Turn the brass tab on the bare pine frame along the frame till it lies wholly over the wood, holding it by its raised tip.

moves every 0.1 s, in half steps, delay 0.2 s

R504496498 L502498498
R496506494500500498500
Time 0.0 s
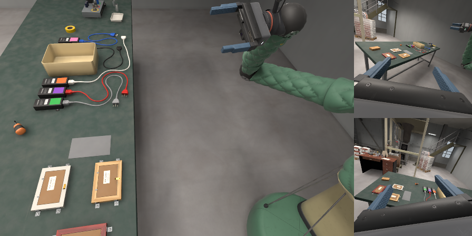C551 R531567381403507477476458588110e611661466 L571617221429507571571498571110e698689134

R485520487498500494500
R469538476497502488500 L504498500
R458552465495502482500
R449566457493502478500
R443574452491504475500
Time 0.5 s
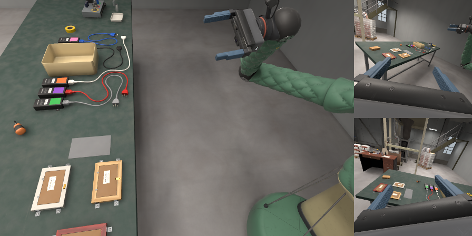C551 R525575376404515477473462589110e608662464 L571618221429507570571498571110e698689134

R439580450492506473500
R439580450494506474460
R439580450493504476460
R439580450493504478460
R439582450493506476500e456538431
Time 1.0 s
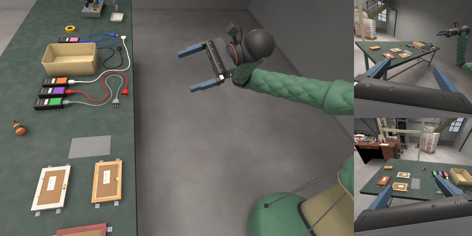C551 R508597363409535480470475592110e598667453 L571618221429507571571498571110e698689134

R441578452493508478460e458536431
R441582450495506478460e462534432
R439582452495506480478
R439580452495508480500
R441580454495508482500
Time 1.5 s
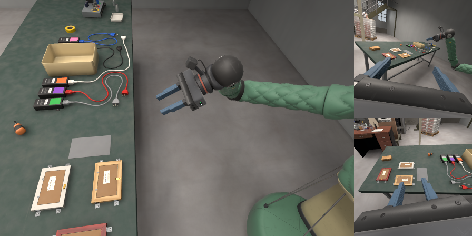C551 R493617352416551482471486595043e590674440 L571618221429507571571498571110e698689134

R443580454495508482500
R443582454495506482500
R443582454495506484500
R441584454497508486500e478528431
R443582456497508488500e480526431
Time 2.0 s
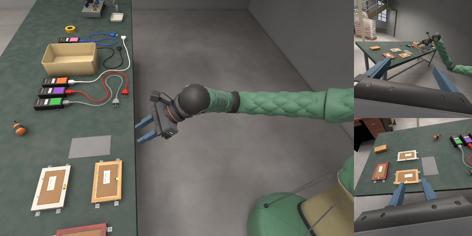C551 R474642338426566485476495597043e582681421 L571618221429507571571498571110e699689134

R445584457497506488500e482522433
R450578461499504490500e486518441
R454574465498504494500
R464562472498504496500
R471552478e494506474
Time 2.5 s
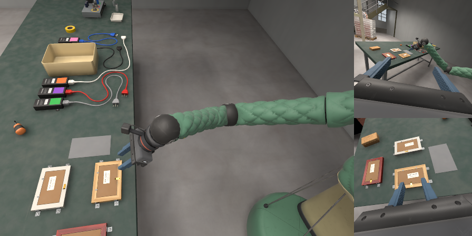C551 R460664326433573488481499598043e578687406 L571618220429507571571498571110e699689134

R479540485e492494494 L502496502
R487530491e494488504
R494518498e496492502
R498506502e496496496
hold
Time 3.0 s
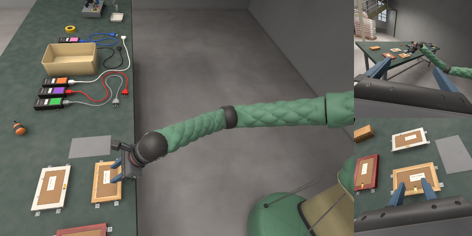C551 R454675322433574488482500598043e577686405 L571617220429507571571498571110e699688134

hold
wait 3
R504494502
hold
R504496504
hold
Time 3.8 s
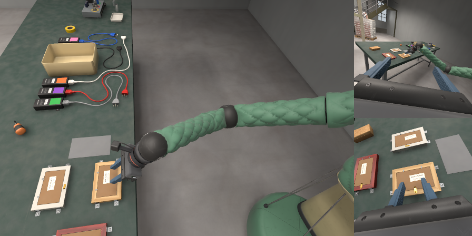C551 R454675322433573488482500598043e577686405 L571618220429507571571498571110e699689134

R502496502
R502496500500500500475
R502504500
R500512502
R500518502
R500520502
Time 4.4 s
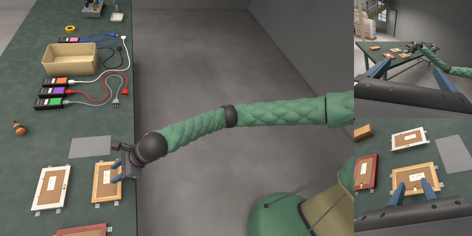C551 R454676322433574488482500598028e578686406 L571618220429507571571498571110e699689134

R500520500
R500518500
R500516500
R500512500
R500506500
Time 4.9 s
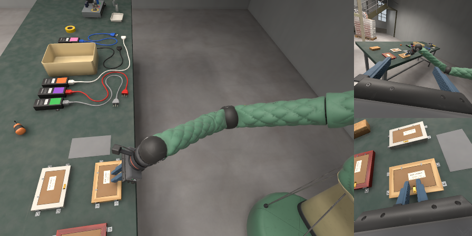C551 R454682322433574488482500598018e579688406 L571618220429507571571498571110e699689134

R500504500
hold
hold
R500502502500500500489
hold
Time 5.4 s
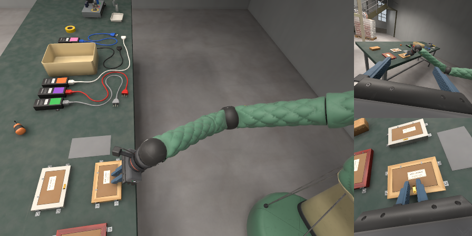C551 R454683322433573488482500598018e579689405 L571617220429507571571498571110e699689134

hold
hold
R502502502
R502500500500492500497
R502498498500484500505
R502496496500474498500
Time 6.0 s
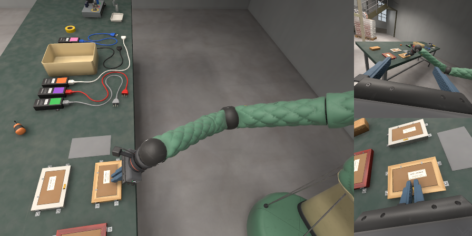C551 R454683322433573488482500598007e579689405 L571618220429507571571498571110e699689134

R504496496500468500500
R504496496500464500500
R504496496500462500500
R506496496500460500500
R506496496500462500500
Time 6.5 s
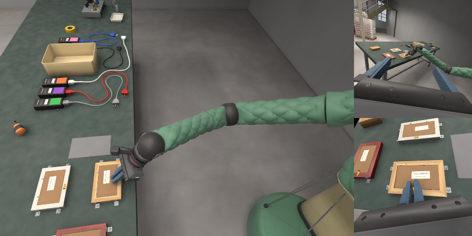C551 R454683320438573473460500592007e580686410 L571618220429507571571498571110e699689134

R506496496500462500500
R506496496500462500500
R506496496500462502500
R508496496500460502500e489494487
R508496498500462500500
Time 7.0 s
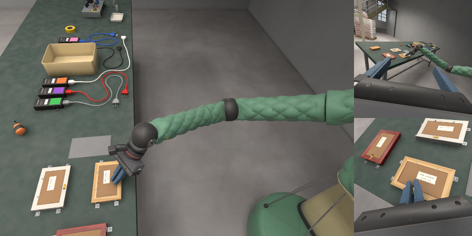C551 R455683319453574451428500570007e579682414 L571618221429507571571498571110e699689134

R508496498500462500500
R508496498500462500500
R508496498502462500500
R508496500502462502500
R508496500500462502500
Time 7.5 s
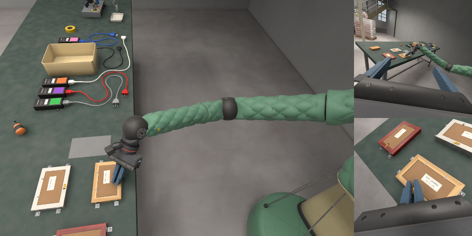C551 R457683318473573438409501541007e576679412 L571618221429507571571498571110e698689134

R510496503500462500500
R510496503500462500500
R508498502500464500500
R506498502500470502500
R506496504502476502500
